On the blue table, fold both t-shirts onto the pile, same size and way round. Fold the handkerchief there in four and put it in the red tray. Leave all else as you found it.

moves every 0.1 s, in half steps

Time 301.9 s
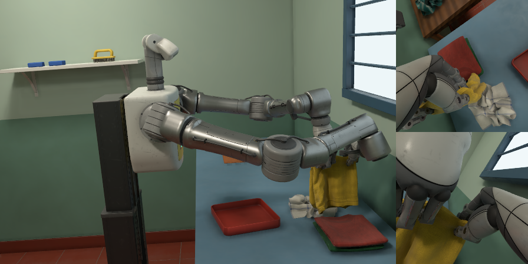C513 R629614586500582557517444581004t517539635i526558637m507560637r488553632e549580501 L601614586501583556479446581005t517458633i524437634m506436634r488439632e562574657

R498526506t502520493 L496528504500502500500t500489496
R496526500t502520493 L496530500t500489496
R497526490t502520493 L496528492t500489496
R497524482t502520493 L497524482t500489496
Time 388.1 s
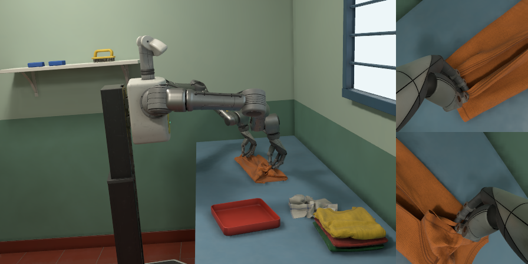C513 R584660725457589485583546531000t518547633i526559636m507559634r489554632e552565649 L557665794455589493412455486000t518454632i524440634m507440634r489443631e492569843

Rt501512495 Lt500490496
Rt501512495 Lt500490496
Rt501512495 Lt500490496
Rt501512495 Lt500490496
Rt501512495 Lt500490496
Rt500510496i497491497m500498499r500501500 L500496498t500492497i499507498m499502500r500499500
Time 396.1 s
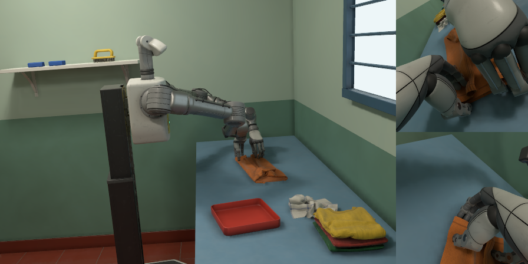C513 R549668797500600498501502600035t515526634i525578635m507577635r488576632e536583693 L575668801501600494479506598039t514477634i525423635m506422635r489422631e495580838

R496500492r500498500 L498502494t501489498i499506499m500503499
R497502490t500503500i500496500m500495500r500497500 L500502492t501489498
R497502490i500496500m500496500r500496500 L500502492t501487498i499508499m500503500r500502500
R497500490t500502501i500496500m500495500r500496500 L498502494t500489498i499508499m500504500r500502500
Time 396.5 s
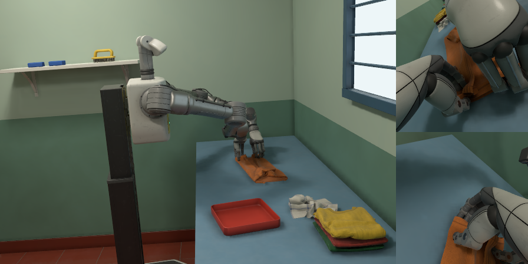C513 R549668796500600498501502600026t515530634i525573635m507572635r489572632e537583691 L575668800501600494479506598021t516464632i524428634m506426634r489428631e495581838

R496502492t500502501i500496500m500496500r500496500 L498500494t500491498i499507499m500504500r500503500
R498502492t500502501i500496500m500496500r500496500 L498500494t500492498i500507499m500504500r500504500
R497502490t500503500i500496500m500496500r500496500 L498502492t499495499i500506499m500504500r500504500
R497502490t501504500i500496500m500496500r500496500 L500500492t499496499i500506499m500504500r500504500
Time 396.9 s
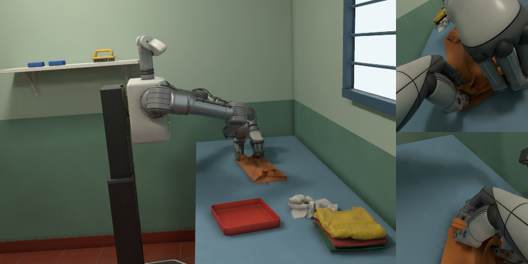C513 R549668795500600498501502600017t516534634i525568635m507567636r489567632e538583690 L576668799501600494479506598006t518456630i524435634m506432634r489432631e495581838

R497502490t501504500i500496500m500496500r500496500 L500500494t499496499i500505499m500503500r500503500
R497502490i500496500m500496500r500496500 L498502494t499496499i500505499m500503500r500503500
R497504490t500503500i500496500m500496499r500496500 Lt499496499r500503500
R497504490t500503500i500495500m500495499r500496500 L498500494t499496499i499504499m500502500
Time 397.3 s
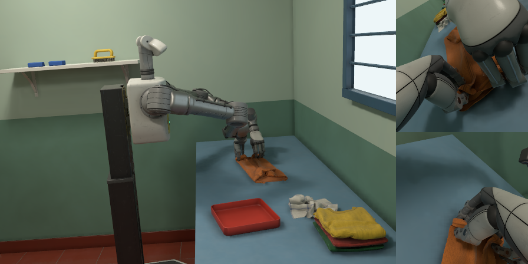C513 R549668794500600498501502600009t517539634i525564635m507563635r489563632e538583689 L576668798501600494479506598002t518455631i524437633m506435634r489436631e496581838

R497504488i500495500m500494500r500494499 L498502494t499495499i499505499m500502500r500502500
R497506488t500502501i500495500r500494499 L498502494t499495498r500502500
Rt500502501i500494500m500494500r500494500 Lt499494498
Rt500503501i500493500m500497499r500495500 Lt500493498i500505499m500502500r500502500
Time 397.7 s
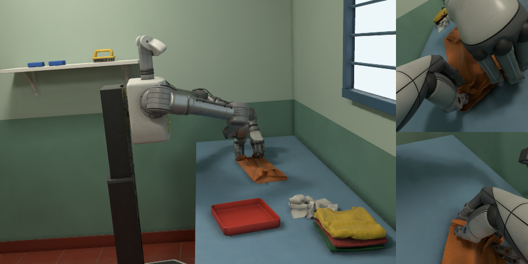C513 R549668793500600498501502600004t517541635i525560637m507560637r489556632e539583688 L576668798501600494479506598002t518455631i524438634m506437634r489438631e496581837

R496506494t501505500i500492499r500495500 Lt500493498
Rt500502499i499492498m499496498r500495499 Lt500493498
Rt501509497i498492497m499493498 Lt500492497i499506498m500502499r500501500
Rt502516495i497489496m499490497 Lt500492497r500501500
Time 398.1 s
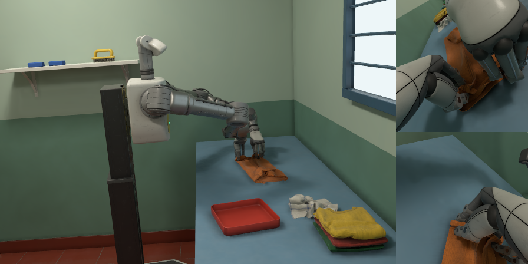C513 R549668793500600498501502600002t517540635i526557637m506560637r488552631e539583687 L576668798501600494479506598001t518455631i524439634m506438634r489439631e496581837

Rt502522493i497487495m500490496r500499500 Lt500492497
Rt502521493 Lt500492497m500502500
Rt502521492 Lt500492497
Rt502521492 Lt500492497
Rt502521492 Lt500492497r500501500
R496504494t502521492 L500498496t500492497i499507498
R497498490500502502500t502521492 L500494492t500492497
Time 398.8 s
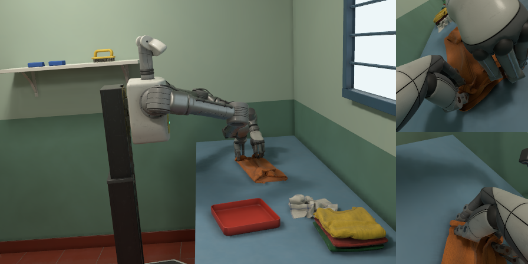C513 R549668792500600498501502600001t517541635i526557636m507560637r488552632e539583687 L576668797501600494479506598000t518455631i524438634m506439634r489441631e496581837

R499490486t502521492 L501486488502498500500t500491497
R499480482t502521492 L499476484504498500500t500491497
R499472480502500500500t502521492 L499468482504498500500t500491497
R497468480t502521492 L499466480504498500500t500491497m500502500r500501500e506474500
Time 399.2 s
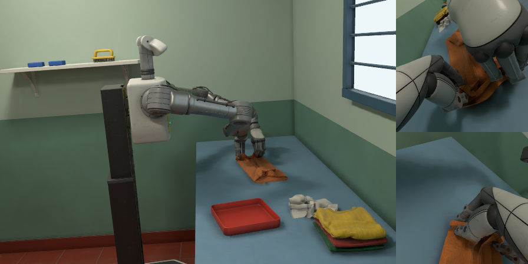C513 R549664789500600499502501600001t517541635i526556636m507560637r488552632e542581683 L576663795501600497478503597000t518455632i524438634m506439634r489441631e496578838

R499466480502500500500t502521492 L501464480504498500500t500491497i499508498
R499466480t502521492 L499466480504498500500t500491497
R501470482t502521492 L501470482t500490497m500502499r500501500
R501474484t502521492e509478488 L499474484502498500500t500489496i499509497m500503499
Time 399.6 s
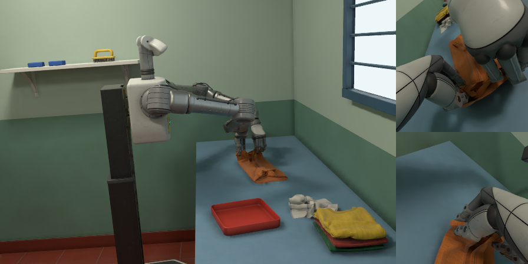C513 R550657786500600500502500600001t517541635i526556636m507560637r488552632e545577678 L577657791501600499476501597000t518455632i524439635m506440634r489442631e497572839

R501478486t502521492e506482492 L499478488t500489496r500501500
R497484490t502521492e504488496 L499484490502500500500t501489496r500501500
Rt502521492e500496498 L498490494502500500500t501489496
Rt502521492 Lt501489496
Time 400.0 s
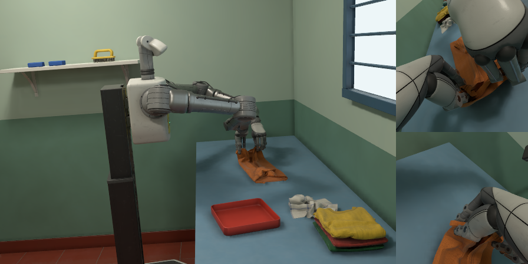C513 R550655785500600499502501600001t517541635i526556636m507560637r488552632e546575676 L577654790500600500476500597000t518455632i524439635m506440634r489443631e497570839

R498498498t502521492 Lt501489496
Rt502521492 Lt501489496
R498496496502500500500t502521492 L498496496t501489496
R498492492t502521492 L498492492t501489496r500501500
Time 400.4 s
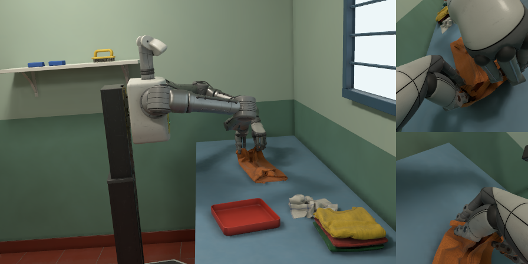C513 R550655784499600500502500600001t517541635i526556636m507560637r488552632e546575676 L577654790500600500476500597000t518455633i524439635m506440634r489443631e497570839

R499484488502500500500t502521492 L499484486502500500500t501489496i499510497m500503499
R499474482502500500500t502521492 L501476480504500500500t501489496
R502468474504500500500t502521492 L502468474t501488496
R502462466504498498500t502521492 L502464468504498500500t501488496
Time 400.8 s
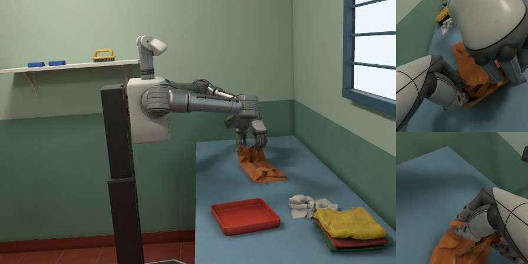C513 R551649781499600502502498600001t517541635i526556636m507560637r488552632e548573671 L578649785500600502476498597000t518455633i525439636m506441635r489444631e498567839

R502458462506498498500t502521492e514472459 L504458462506498500500t501487495
R504458460506498500500t502521492e513470457 L504458458t501487495i498510496m500504498r500501500e523472485
R504460458504498502500t502521492 L504460458504500498500t501487495
R503462456504498500500t502521492 L505462456506500498500t501487495
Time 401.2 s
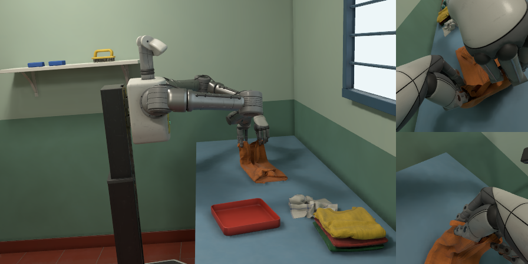C513 R552641773500600506501494600001t517541635i526556636m507560637r488552632e551567661 L579641778500600506475494597000t518455633i524439636m507441635r489445631e501561837

R503464456506498500500t502521492 L503464454506500500500t501487495
R503466452506500500500t502521492 L503464454506498500500t501487495
R505466450508500500500t502521492 L505464452506498500500t501487495
R505466450508500500500t502521492 L505464450508500498500t501487495
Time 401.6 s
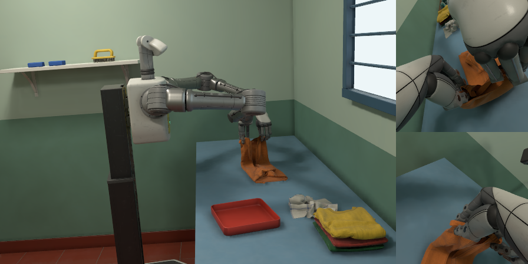C513 R554634763500599511500488599001t517541635i526556636m507560637r488552632e552564648 L581634768500599510474490596000t518455633i524439636m507441634r489445631e505556834

R505468448508500500500t502521492 L505468446508502498500t501487495
R503472446508500500500t502521492 L505472446508500498500t501487495
R503480446508500500500t502521492 L503478446508500500500t501487495e534480462
R503490446508500500500t502521492 L503488446508500500500t501487495e534486460
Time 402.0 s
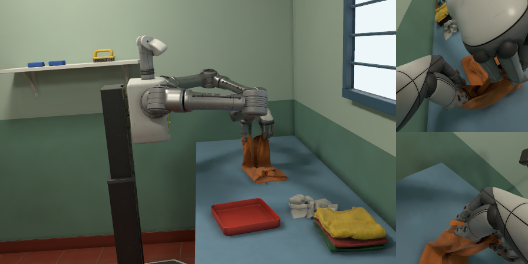C513 R555628753500598517501483598001t517541635i526556636m507560637r488552632e552563635 L582629757500599517474484595000t518455633i524439635m507441634r489445631e511552827

R505498446508498500500t502521492 L505496446510500499500t501487495
R505508446508498500500t502521492 L505506446510500499500t501487495
R505514446510500501500t502521492 L505512446510500499500t501487495
R505520446510500501500t502521492 L505518444510500499500t501487495
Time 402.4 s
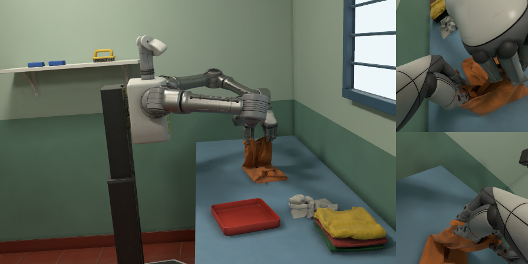C513 R557631741500597524500476597001t517541635i526556636m507560637r488552632e549565622 L584630746500597524474477594000t518455633i524439635m507441634r489445631e518551819

R503524444510500501500t502521492 L505522444510500499500t501487495
R503526446510500501500t502521492 L505526446510500501500t501487495
R505528448510500499500t502521492 L505526448510500501500t501487495e534512440
R505528452510500499500t502521492 L505526450510500499500t501487495e530508442
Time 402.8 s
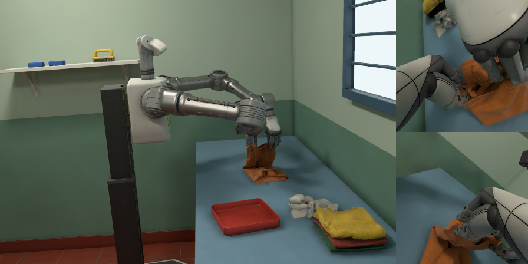C513 R559636730500595532500468595001t517541635i526556636m507560637r488552632e544569610 L586636735499595531474470592000t518455633i524439635m507441634r489445631e526554808

R503530454510500501500t502521492 L503528452510500499500t501487495
R503532456510500501500t502521492 L503532456510500499500t501487495
R503534456510500501500t502521492 L503532456510500499500t501487495
R502536458510500501500t502521492 L502536458510500499500t501487495
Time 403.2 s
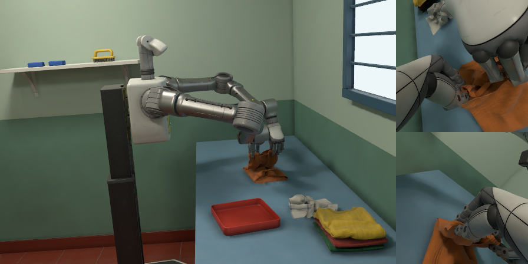C513 R560643721500592539500461592001t517541635i526556636m507560637r488552632e541570602 L587643726499592539474463589000t518455633i524439635m507441634r489445631e531557796

R502538458508500498500t502521492 L502536458508500498500t501487495
R502540462508500498500t502521492 L502538460508502498500t501487495
R500538464508500500500t502521492 L502538462508502498500t501487495
R502536470506500500500t502521492 L502536468508500498500t501487495
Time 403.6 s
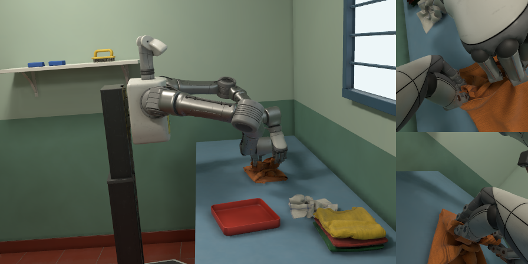C513 R561652713500589545500455589001t517541635i526556636m507560637r488552632e540569600 L589652718500590545475457587000t518455633i524439635m507441634r489445631e534562784

R500534474506500500500t502521492 L502532474506500498500t501487495
R499526482t502521492 L501524482504500498500t501487495
R499518488502500500500t502521492 L499516488t501487495
R498508496t502521492 L498508494t501487495
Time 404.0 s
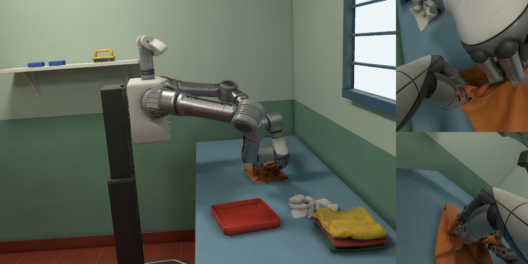C513 R562657709500588547500453588001t517541635i526557636m507560637r488552632e540569600 L589657714500588547474454585000t518455633i524439635m507441634r489445631e535566777

Rt502521492 L498502500t501487495
R496498502t502521492 Lt501487495
Rt502521492 Lt501487495
Rt502521492 Lt501487495
Rt502521492 Lt501487495
R498498504t502521492 Lt501487495
R498498508t502521492 L498498506t501487495
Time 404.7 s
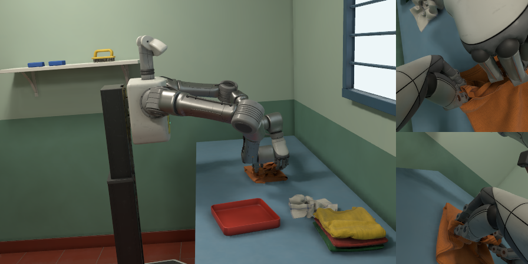C513 R562657709500588547500453588001t517541635i526557636m507560637r488552632e540569600 L589657714500588547474455585000t518455633i524439635m507441634r489445631e535567777

Rt502521492 Lt501487495
Rt502521492 Lt501487495
Rt502521492 L496498502t501487495
Rt502521492 Lt501487495
Rt502521492 Lt501487495
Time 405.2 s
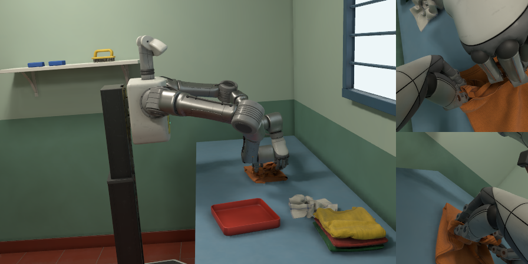C513 R562657710500588547500453588001t517541635i526557636m507560637r488552632e540570600 L589657714500588547474455585000t518455633i524439635m507441634r489445631e535567777

R498500502t502521492 L498500502t501487495
R498504502t502521492 L498504502t501487495
R496506502t502521492 L498506502t501487495
R496506502t502521492 L498504502t501487495
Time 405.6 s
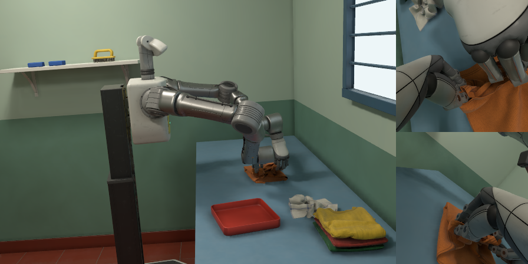C513 R562658710500588547500453588001t517541635i526557636m507560637r488552632e540570601 L589658714500588547474455585000t518455633i524439635m507441634r489445631e535567777

Rt502516494i497491496m499493496r500503500 L496500500t500491496i499508497m500501499r500497500
R498496500t500502498i499504500m499503498r500513501 L496498496t499503499i500498499m500493500r499490501e503498486
R498492498t498488499i499512499m499514499r500522500 L498494494t497516501i500487500m500485501r500482501
R498492496t497483499i500519500m499514498r500519500 L498492494t497519501i500484500m500484501r500486500
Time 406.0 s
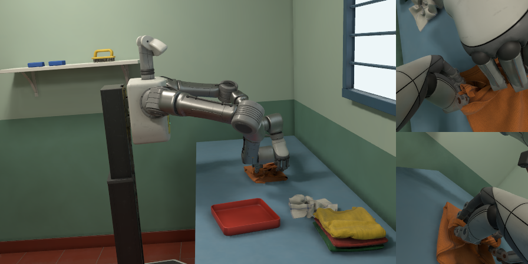C513 R562658709500588547500453588012t516537634i525563636m507567636r488567632e540570600 L589658713500588547474455585015t516463633i524433635m507431635r489432632e535567776

R498492496t497481500i499519499m500515499r500510499 L498492494t497518502r500490499
R498492498t498491500i500511499m500507499r500507500 L498492494t499509500r500493499
R498492498i500503499m500503500r500504500 L498492494
R498492498t500501500i500499500 L498494494
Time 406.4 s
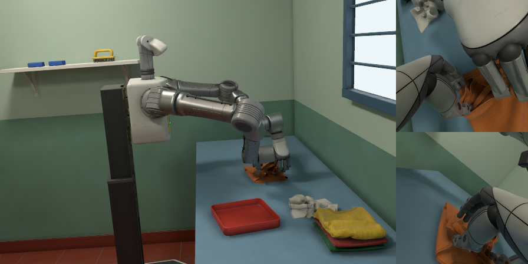C513 R562657708500588547500453588037t514524634i525577635m506577635r488577632e540569600 L590657712500588547474455585036t514476634i524423635m507424635r489423631e536566775

R498492498 L498494494
R496492498 L498492494
R496492498 L498492496t500499500r500501500
R496492498 L498494496t500495500i500502500m500502500r500505500
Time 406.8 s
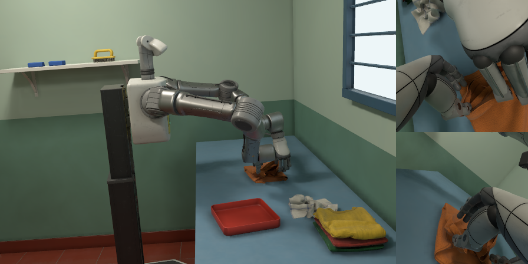C513 R562655707500588547500453588036t514524634i525577635m506577635r488577632e539567599 L590656710500588547474455585036t514475633i524423635m507424635r489423631e536566773

R498492498 L498494494t501490499i500505499m500503499
R498492496t500499500i500501500m500501500r500501500 L498494494t500501500i501500500m500501500r500499500
R498488494498500500500t499496500i500504500m500504500r500504500 L498488494498500500500i500498500m500499500
R498480492494502500500 L498480494494500500500t499507501i500496501m500497501r500495500
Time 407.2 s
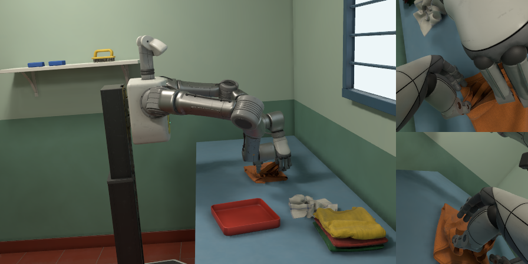C513 R563653705500589546501454589040t514523634i525579635m506579635r488579632e539565598 L590654708500589546474456586033t515474633i525424635m507425635r489424631e536565772

R499470488486502499500 L498466494490500499500t499504501i500497501m500496501r500497500
R497460484480502501500t500499500m500500501 L498456494486500501500i500499500m500498500
R499458484478504503500t499497500i500503500m500503500r500504500 L496454498482500501500t499504500i500497500m500496500r500496500
R503464490480504503500t499494500i500506500m500506500r500506500 L496460504482498499500t499506500i500494500m500493500r500493500
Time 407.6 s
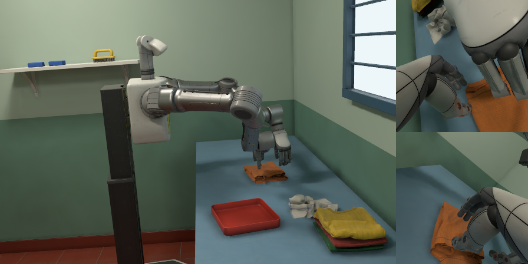C513 R563646701500594534503466594046t513520634i525582635m506582635r488583632e538556596 L590646707500593536474465590041t514478634i525421635m507421635r489420631e535563777

R504472494482504501500 L495468520484498499500t499508500i500492500m500492500r500492500
R502478496486502499500 L494472536486498501500e491490550
R502482496490502499500 L491476552488498501500e486486559
R504482498490502501500 L488476563490498499500
